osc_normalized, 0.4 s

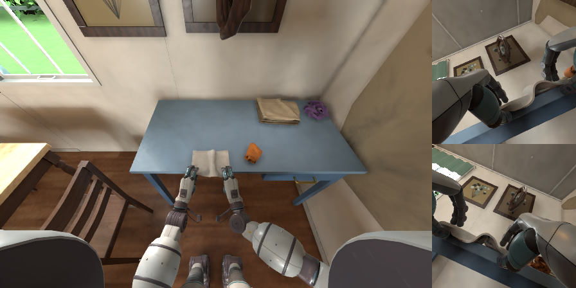R 466 -47 810, 89 20 -41, 42 0 91, 22, tips 22 36 153, 30 79 155, 6 77 155. L 468 114 811, 89 -21 -41, -41 0 -91, 23, tips 21 -35 154, 30 -78 155, 6 -79 155. Base. Head 0 52. Camera 100 0 1542, 61 0 -79, 0 -100 0

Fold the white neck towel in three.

[-0.007, 0.000, -0.001, 0.001, 0.028, 0.000, 0.85, 0.000, 0.033, 0.001, 0.000, -0.038, 0.000, 0.000, -0.036, 0.001, -0.007, 0.000, 0.003, 0.000, 0.028, 0.000, 1.00, -0.002, -0.044, 0.000, 0.000, 0.037, 0.001, 0.000, 0.034, 0.001, 0.000, 0.000, 0.000, 0.000, 0.000]
